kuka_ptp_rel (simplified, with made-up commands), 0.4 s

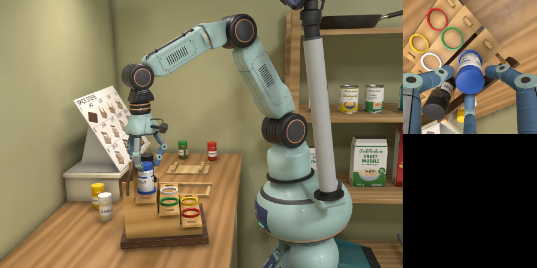R joints -22 16 92 -3 66 10, 449 178 1079, -2 1 -100, 98 21 -2, 52, tips 0 -34 147, 29 17 146, -30 17 146. Torso joints 269. Base. Camera 428 1373 1445, -12 -97 -23, -99 13 -3

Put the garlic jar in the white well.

PTP_REL {A1 3.85, A2 1.76, A3 -7.98, A4 0.72, A5 5.90, A6 4.66}
GRIP(61.2)
